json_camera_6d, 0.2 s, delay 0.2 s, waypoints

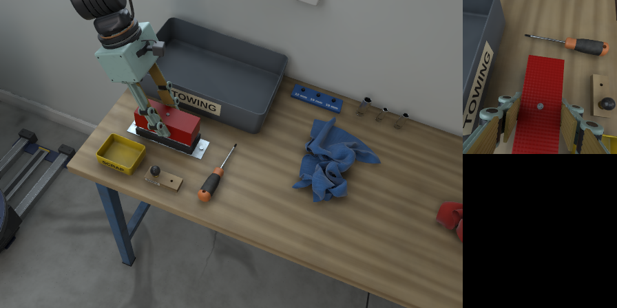R -165 -90 957, 28 66 69, -35 74 -57, 57. Camera 825, 12 -57 -81
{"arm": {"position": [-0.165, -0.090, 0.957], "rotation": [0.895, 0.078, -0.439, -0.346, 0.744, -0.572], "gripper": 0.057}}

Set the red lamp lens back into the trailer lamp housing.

{"arm": {"position": [-0.166, -0.087, 0.960], "rotation": [0.893, 0.077, -0.444, -0.349, 0.741, -0.573], "gripper": 0.054}}
